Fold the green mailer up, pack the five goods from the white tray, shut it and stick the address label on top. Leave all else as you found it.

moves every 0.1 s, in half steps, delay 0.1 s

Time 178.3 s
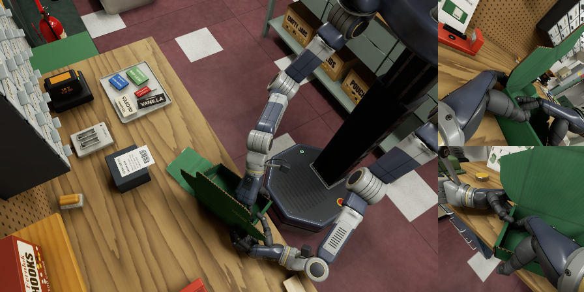C562 R539751326536589471437500422096t516490623i521597627m504607625r487607621l473603603e564723433 L527743311454516587589499546073t533499622i524411626m506412625r490460566l478461560e621724338

Ri500506499 Lt477506498
Lr500499501
Ri500504499 Lt477506499
Lt480506499
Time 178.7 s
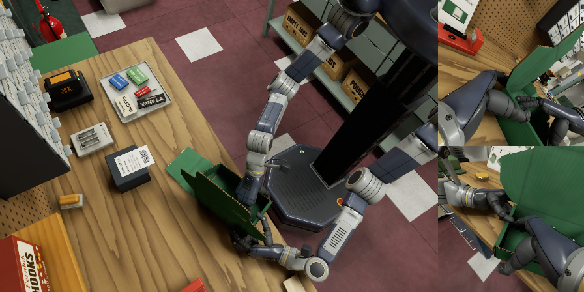C562 R539751326536589471438500422096t516492622i521604625m504607625r487607621l473603603e564723433 L528743311454516587589499547072t534499621i524411626m506412625r490460566l478461560e621724339

hold
Lt479506499
hold
hold
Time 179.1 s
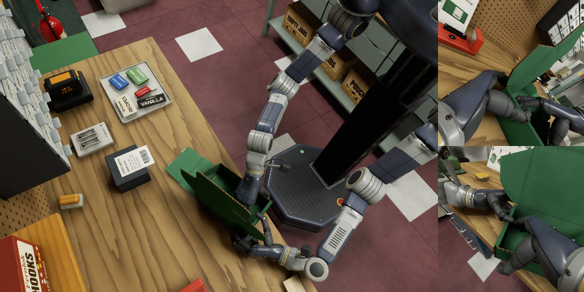C562 R539751326536589471438500422096t516492622i521606624m504607625r487607621l473603603e564723433 L528744311454516587588499547072t535499621i524411626m506412625r490459566l478461560e621724339

Lt476507499
hold
Lt478507500
Lt477506500r500501500
Lt478507500
Lt477507500
Lt475506500r500500499
Lt474506500
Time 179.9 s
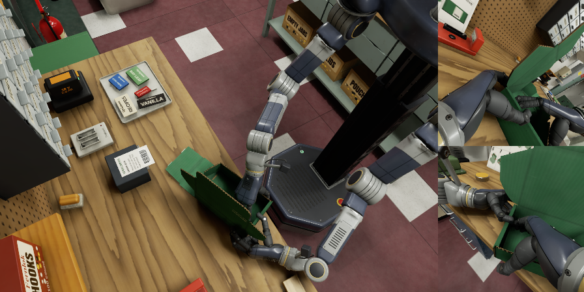C562 R539751326536589471438500422096t516492622i521606624m504607625r487607621l473603603e564723433 L528744311454516587589499546073t535499620i524411626m506412625r490460566l478461560e621724338

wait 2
Lt473505500
Lt473506500
Lt472505499
hold
Lt471506499
Lt471505499
Lr500500501
Lt470506499
Lt470505499
Lt469505499
Lt468505498
hold
Lt467505498
Lt467505498
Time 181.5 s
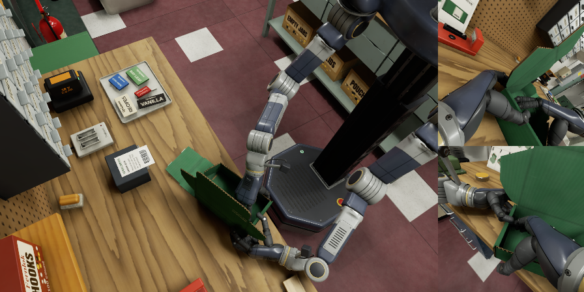C562 R539751326536589471438500422096t516492622i521606624m504607625r487607621l473603603e564723433 L527743311454516587589499546073t533500621i524411626m506412625r490460566l478461560e621724338

Lt466505498r500499500
hold
Lt465504497
hold
Lt465503497
Lt465502497
Lt467504497r499501500
Lt464503496
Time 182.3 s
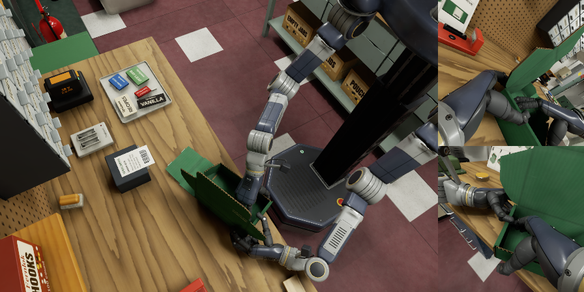C562 R539751326536589472438500422096t516492622i521606624m504607625r487607621l473603603e564723433 L527743311454516587588499547073t531500621i524411626m506412625r490459566l478461560e621724338

Lt461504496
Lt461505496
hold
Lt463502496r501500500
Lt467504497
Lt463501495
hold
R498500502t499509504i500490502m500495500r500495500l500496502 Lt462503495
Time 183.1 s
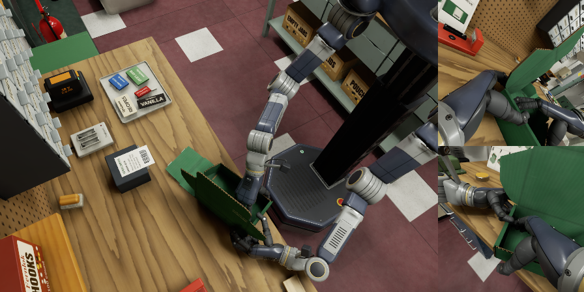C562 R539751326536589472438500422096t516492622i521606624m504607625r487607621l473603603e564723433 L527742311454516587588498547073t530500622i524411626m506412625r490460566l478461560e620724338

R497494514t499508503i500483502m500488500r500488500l500490505 L505526512t465503496
R496482524502500504500t499505502i500485501m500488500r500488500l500490505 L505524512496502502500t464503496
R490454523509500511500t499499500i500489500m500488500r500488500l500489503 L505516510499506494500t463504495
R490432519514500517500i500490499m500488500r500488500l500489502 L505508508505508486500t464502496
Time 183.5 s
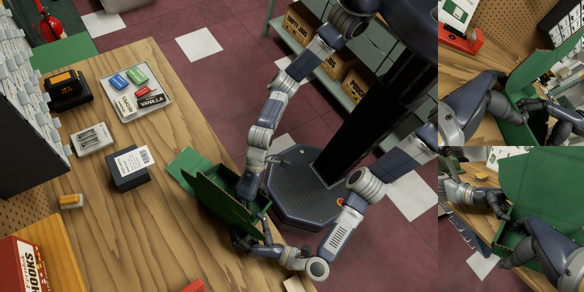C562 R538748330534590473437500422078t515499625i521589626m504595625r487595621l473593608e564724435 L527742311455516588589496546074t528500622i524411626m506412625r490460566l478461560e621724339

R486420519518502521500i500489500m500488500r500488500l500487501 L505500506510510479500t468504496
R484424527518504521500t500498500i500488500m500488500r500488500l500488500 L504496502512512475500t470503495
R484440550514512517500i500489500m500488500r500488500l500490500 L497492494512512475500t474498495r499500500
R482460572511518513500i500495500m500488500r500489500l500496500 L495490486512510475500t481496496
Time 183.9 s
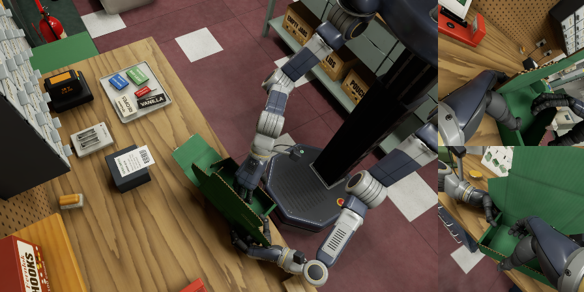C562 R534732335519597483435499424069t515494625i521576626m504580625r487580622l473577609e559719432 L528740311465515592589475538079t507505620i524411626m506412625r490460566l478461560e619721335

R481472582507522511500t500498500i500496500m500495500r500495500l500498500e501510536 L506488473510506479500
R479478586507524509500t500499500i500499500m500500499r500497500 L521486462507504483500t494496499
R479480586507524509500t500509502i500494499m500500499 L540482452t499497500
R481482584507524509500t500503500i500499500m500498500 L556478447t513496505r501500500
